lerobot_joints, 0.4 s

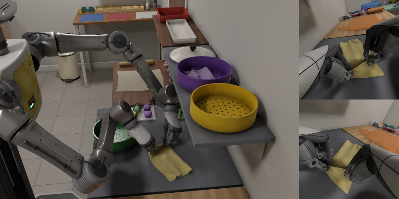R joints 44 19 -70 103 7 -112 143, 604 -35 25, 33 18 -93, 48 -88 0, 0, tips 18 44 132, 18 59 134, 7 48 68, -11 47 61. L joints 87 28 -132 65 20 34 96, 665 4 19, -32 -16 -93, -44 90 0, 0, tips 18 -45 133, 18 -61 135, 7 -49 68, -11 -47 60. Torso joints 734. Base. Camera 524 -1027 919, 6 84 -54, 100 -9 -3
{"right_j1.pos": 43.9, "right_j2.pos": 19.4, "right_j3.pos": -70.4, "right_j4.pos": 102.7, "right_j5.pos": 7.3, "right_j6.pos": -112.0, "right_j7.pos": 143.2, "right_grip.pos": 0, "right_thumb_x.pos": 17.6, "right_thumb_y.pos": 43.8, "right_thumb_z.pos": 132.3, "right_index_x.pos": 17.8, "right_index_y.pos": 59.5, "right_index_z.pos": 133.6, "right_middle_x.pos": 7.5, "right_middle_y.pos": 48.2, "right_middle_z.pos": 68.1, "right_ring_x.pos": -10.8, "right_ring_y.pos": 46.7, "right_ring_z.pos": 60.7, "left_j1.pos": 86.5, "left_j2.pos": 27.8, "left_j3.pos": -132.2, "left_j4.pos": 64.7, "left_j5.pos": 20.2, "left_j6.pos": 34.1, "left_j7.pos": 96.0, "left_grip.pos": 0, "left_thumb_x.pos": 17.7, "left_thumb_y.pos": -44.9, "left_thumb_z.pos": 133.1, "left_index_x.pos": 18.0, "left_index_y.pos": -60.7, "left_index_z.pos": 134.9, "left_middle_x.pos": 7.0, "left_middle_y.pos": -48.7, "left_middle_z.pos": 67.6, "left_ring_x.pos": -10.8, "left_ring_y.pos": -46.8, "left_ring_z.pos": 60.4, "t1.pos": 734.4, "forward.pos": 0.0, "left.pos": 0.0, "turn_left.pos": 0.0}

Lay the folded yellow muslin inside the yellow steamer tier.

{"right_j1.pos": 43.9, "right_j2.pos": 18.8, "right_j3.pos": -70.5, "right_j4.pos": 102.8, "right_j5.pos": 7.1, "right_j6.pos": -112.5, "right_j7.pos": 143.3, "right_grip.pos": 8, "right_thumb_x.pos": 15.0, "right_thumb_y.pos": 31.7, "right_thumb_z.pos": 134.1, "right_index_x.pos": 15.8, "right_index_y.pos": 69.9, "right_index_z.pos": 135.6, "right_middle_x.pos": 6.3, "right_middle_y.pos": 46.7, "right_middle_z.pos": 79.3, "right_ring_x.pos": -10.7, "right_ring_y.pos": 43.2, "right_ring_z.pos": 71.2, "left_j1.pos": 86.6, "left_j2.pos": 27.9, "left_j3.pos": -132.1, "left_j4.pos": 64.8, "left_j5.pos": 20.1, "left_j6.pos": 33.9, "left_j7.pos": 96.0, "left_grip.pos": 0, "left_thumb_x.pos": 18.7, "left_thumb_y.pos": -56.0, "left_thumb_z.pos": 129.1, "left_index_x.pos": 19.7, "left_index_y.pos": -49.1, "left_index_z.pos": 130.8, "left_middle_x.pos": 6.9, "left_middle_y.pos": -48.4, "left_middle_z.pos": 67.8, "left_ring_x.pos": -10.8, "left_ring_y.pos": -46.1, "left_ring_z.pos": 60.7, "t1.pos": 734.5, "forward.pos": -0.2, "left.pos": 0.0, "turn_left.pos": 0.0}
